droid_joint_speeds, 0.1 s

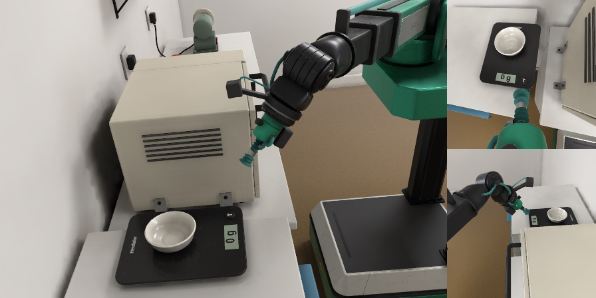R joints -53 97 92 92 -23 -66 -144, 562 561 128, 59 18 -78, 34 -94 4, 40. Torso joints 579. Camera 574 1155 540, 3 -84 -54, -100 2 -9

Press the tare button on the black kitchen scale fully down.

done
